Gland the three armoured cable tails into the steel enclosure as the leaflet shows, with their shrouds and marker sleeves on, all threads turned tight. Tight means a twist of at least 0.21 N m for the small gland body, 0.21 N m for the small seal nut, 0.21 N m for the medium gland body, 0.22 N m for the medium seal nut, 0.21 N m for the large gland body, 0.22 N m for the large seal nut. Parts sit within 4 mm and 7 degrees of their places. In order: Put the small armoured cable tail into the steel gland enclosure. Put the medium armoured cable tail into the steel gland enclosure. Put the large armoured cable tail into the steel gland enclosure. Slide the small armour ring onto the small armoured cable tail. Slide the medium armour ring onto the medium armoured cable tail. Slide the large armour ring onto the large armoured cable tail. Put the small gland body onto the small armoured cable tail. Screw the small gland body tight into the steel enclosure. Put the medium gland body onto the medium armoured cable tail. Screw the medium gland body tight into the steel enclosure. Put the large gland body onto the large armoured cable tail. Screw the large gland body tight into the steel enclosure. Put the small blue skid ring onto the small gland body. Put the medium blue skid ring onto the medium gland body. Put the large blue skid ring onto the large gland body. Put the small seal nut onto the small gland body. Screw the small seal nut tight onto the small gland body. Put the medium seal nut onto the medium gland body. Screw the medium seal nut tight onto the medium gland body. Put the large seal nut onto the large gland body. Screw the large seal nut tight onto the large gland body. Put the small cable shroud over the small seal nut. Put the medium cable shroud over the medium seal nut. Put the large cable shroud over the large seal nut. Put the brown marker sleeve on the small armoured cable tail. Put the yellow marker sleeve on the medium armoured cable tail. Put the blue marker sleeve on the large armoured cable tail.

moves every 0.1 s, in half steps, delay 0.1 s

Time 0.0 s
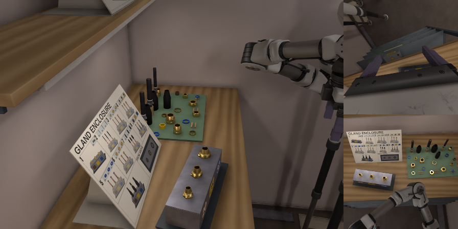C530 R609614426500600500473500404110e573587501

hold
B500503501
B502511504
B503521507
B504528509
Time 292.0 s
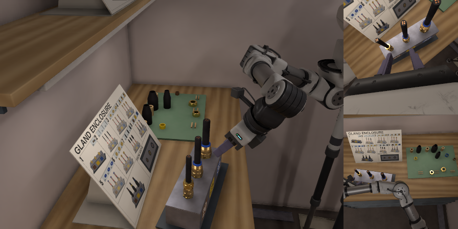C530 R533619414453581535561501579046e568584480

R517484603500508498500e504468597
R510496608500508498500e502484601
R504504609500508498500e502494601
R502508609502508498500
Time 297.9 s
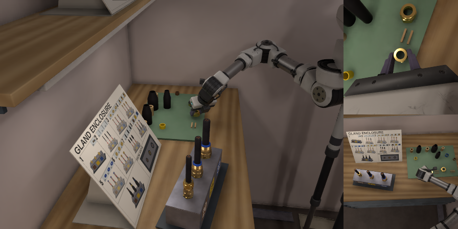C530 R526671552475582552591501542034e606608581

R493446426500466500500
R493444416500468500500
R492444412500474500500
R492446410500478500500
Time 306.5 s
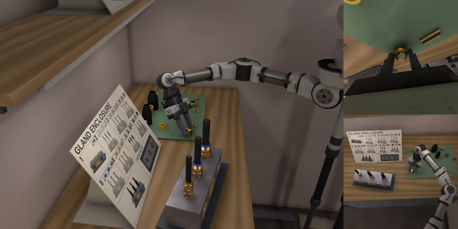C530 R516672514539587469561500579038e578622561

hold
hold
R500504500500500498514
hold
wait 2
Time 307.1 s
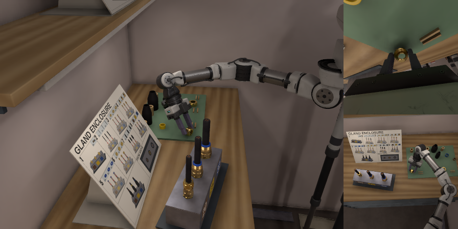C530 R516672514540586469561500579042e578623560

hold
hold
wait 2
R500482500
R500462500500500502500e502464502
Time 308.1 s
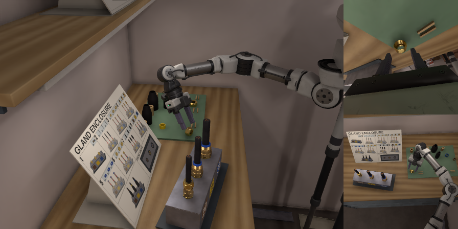C530 R516664514537588470557503582052e579614561

R500480500500452531500
R500484500500446535500
R500490500505438536500
R500494500507434535500
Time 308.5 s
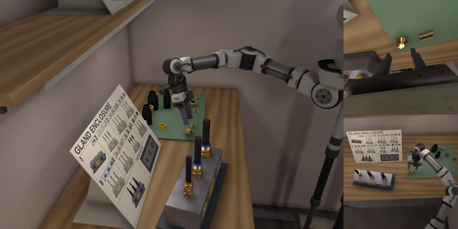C530 R516659514525595481524513596052e582610564

R500494500510428535500
R502496500514424534500
R502496498520420531500
R500496500525418528500
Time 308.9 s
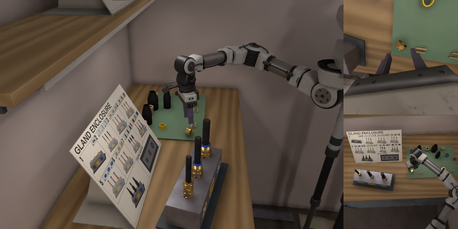C530 R516658514505600496469505595052e586607568

R500500500531418525500
R502504500535418522500
R502506500540418517500e509484502
R502508500545420512500e502494500
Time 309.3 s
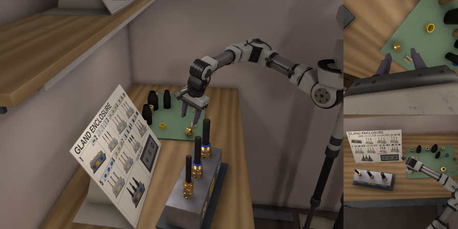C530 R516658513481597514422477557052e590603569

R500508498548424509500e499488496
R500508500550428507500
R502508500551434503500
R502508500555440500500
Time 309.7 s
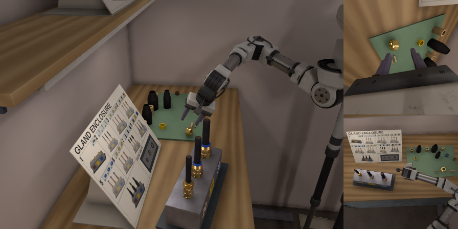C530 R517659513460587531408460495052e590599569

R500508498555446498500e489476482
R502510500552450496500e486504488
R502512500550458495500e482512489
R500510500546464496500e482496481
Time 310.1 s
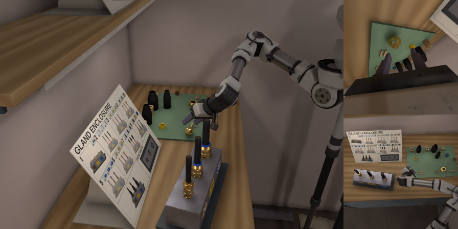C530 R517661513445572543422473444052e588595565

R500510500542470496500e483480477
R502508500534476496500e485480476
R500506500520488496500
hold
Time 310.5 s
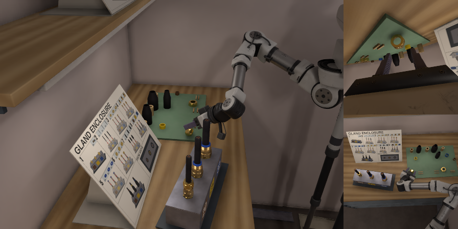C530 R517664513436559549437497422052e584592560

hold
R500500500500500500500
hold
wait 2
R502516500
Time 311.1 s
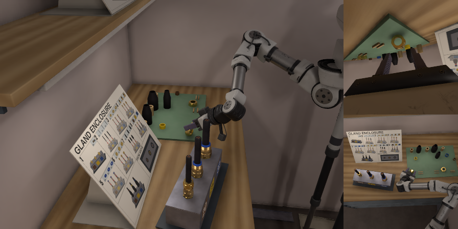C530 R517664513436558550438500421052e584592560

R502532502
R500538502
R500536502
R500528500
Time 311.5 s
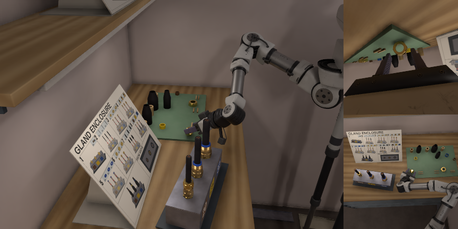C530 R517669513436558550438500421052e582595559

R500516500
R500506500
hold
R500500500500500500460
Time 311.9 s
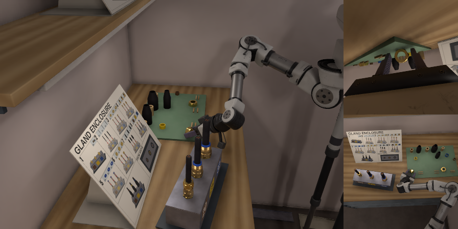C530 R517673513436558550438500421052e581597559

R500500500500500500460
R500500500500500500460
hold
R500500500500500500460
hold
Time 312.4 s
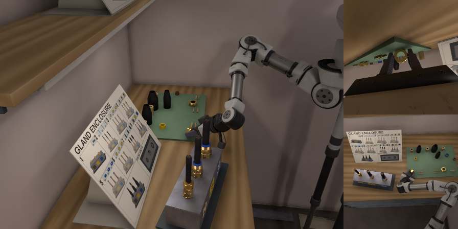C530 R517673513436558550438500421038e581597559

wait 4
R493488497495512495500
R487476494490524490500
R484470491487528486500
R486468490485530486500
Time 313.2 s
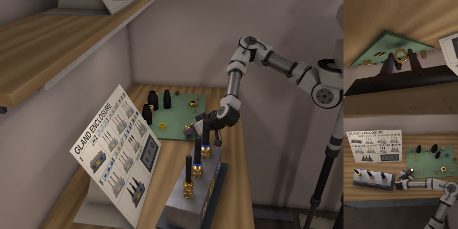C530 R515670513445563554430499429038e580597557

R486466488484530489500
R486468488484532489500
R485468484484532489500
R487466482484530491500
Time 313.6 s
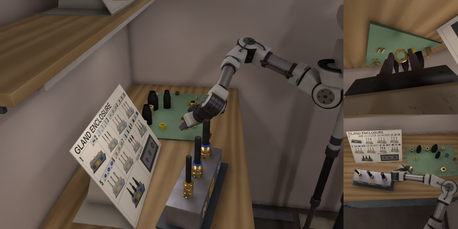C530 R512663510464575556415499447038e577597553

R488466480482530491500
R490468479482530493500
R489468476480530493500e485494472
R489468472481532495500e488482470
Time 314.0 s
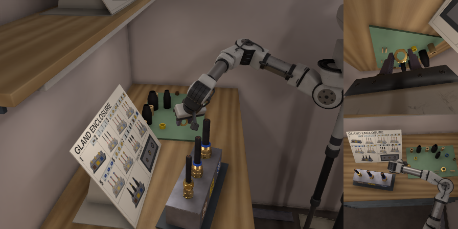C530 R510656506482584552405500467038e573598548

R492466469481532495500e488484470
R494466467481530497500
R493468465479530498500
R495468462480530500500
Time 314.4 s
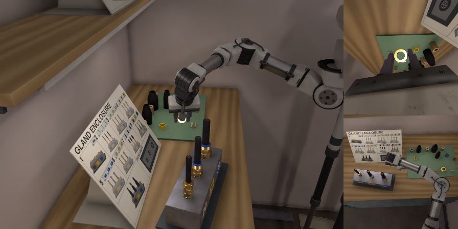C530 R508649499496591542400500490038e570595542

R498468458480530502500
R501468451480532502500
R503468449480532502500
R504468444480530504500
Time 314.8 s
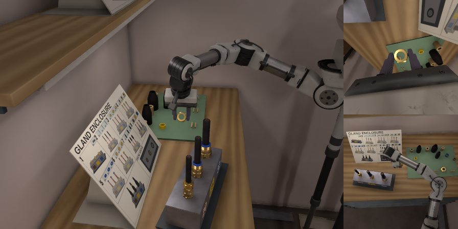C530 R508642489504596527401500514038e568595538

R505468440481530506500
R506466436481530506500
R508466433481530506500
R510468433481532508500
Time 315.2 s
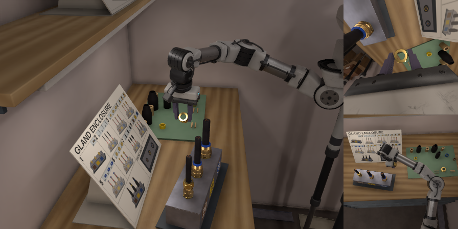C530 R509635476505599512407500536038e567594534

R512468431481532510500
R512468431484530511500
R510466433484530511500
R510468433484530511500e495496487
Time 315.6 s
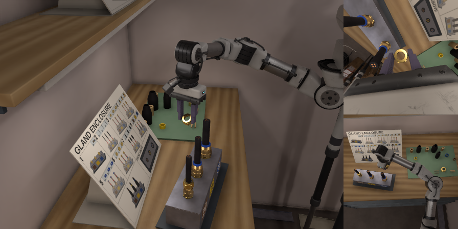C530 R512628461499600499418500557038e567592531

R510468433484532513500e495498487
R510470433484532515500
R509470439486530515500
R510476443486530515500
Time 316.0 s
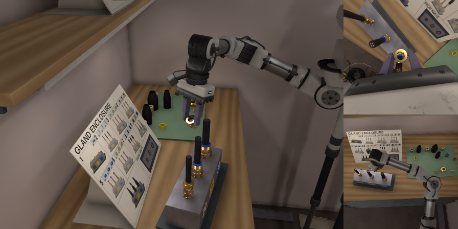C530 R514621447488599489433500575038e566590527

R507482452487530517500e498494488
R507488458489530518500e499500492
R506492464491530518500e496504491
R506496468491530518500e492510489
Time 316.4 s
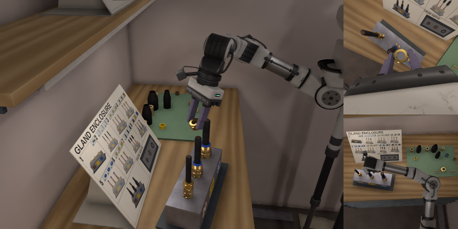C530 R516618437473595485452500588038e566588525

R503500473491530518500e494506491
R502504477493532518500e496502489
R503506483495532519500e491510483
R503508485496530521500e493506483
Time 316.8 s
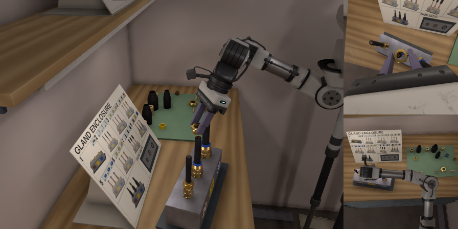C530 R517618432457589488474501597038e565589523

R502510487497530519500
R501508492499528516500
R501506496500516510500
R500502498
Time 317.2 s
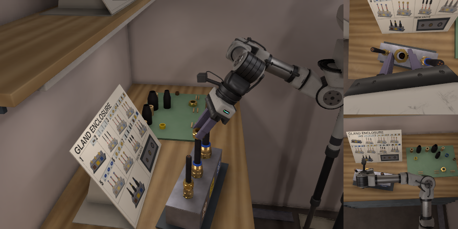C530 R517620429444583497494500600038e564588519

hold
R500500500500500500500
hold
hold
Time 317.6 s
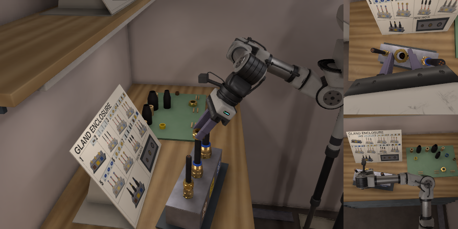C530 R517620429443582497495500600038e565588518

hold
R498506500
R498512500
R498518500
R500524500
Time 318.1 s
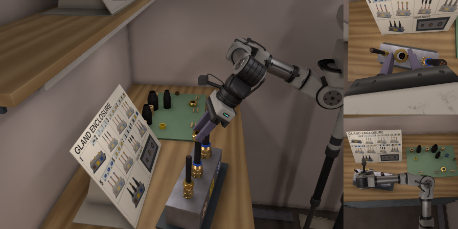C530 R517622429443582497495500600038e564589518

R500540500
R500556500
R500570498
R500570500
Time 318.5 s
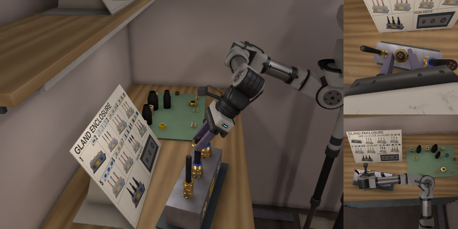C530 R517631430443582497495500600038e563592519

R500566500
R500558498
R500542498
R500526498
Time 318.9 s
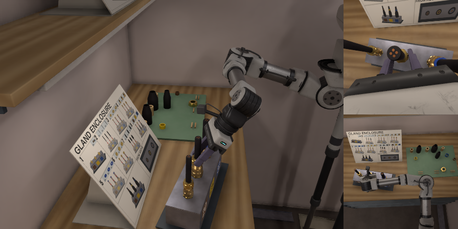C530 R517645430443582497495500600038e561598520

hold
R500508498498502498500
R500508498498514498500
R500508498500528498500
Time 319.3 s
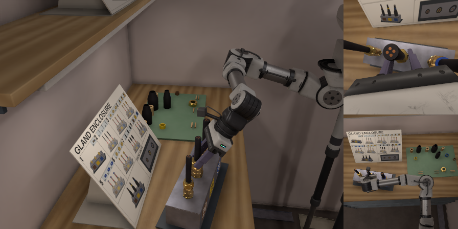C530 R517646430443582498497501600038e561599520

R500508498500534498500
R500508498500536500500
R500508498498536500500
R500508498498536498500
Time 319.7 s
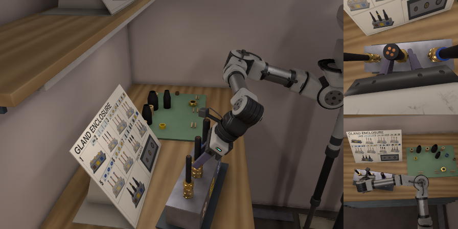C530 R517646430444582513523500597038e560598513

R500508498498534498500
R500508498498532498500
R499508496498520498500
R499508496
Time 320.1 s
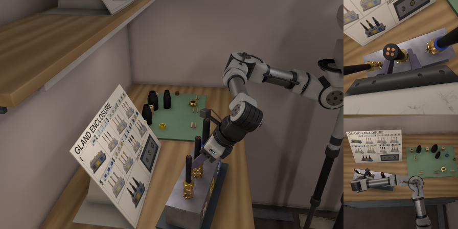C530 R517646431449582526545500589038e560598505

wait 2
R499508496498500498510
hold
R500506498501496506500
R500500500507488517500
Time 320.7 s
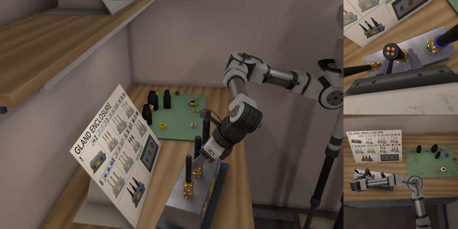C530 R517647430449582526546500589047e559598503

R503492504511484524500
R504494501511484528491
R502498500511484528500
R502500498511482528500
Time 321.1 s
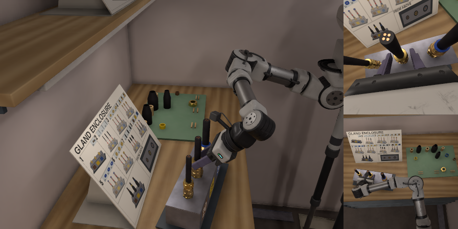C530 R517646430432569525536501593047e560595504

R502500500511482528500
R502500500510484531500
R502500498508484531500
R502500498505484530500
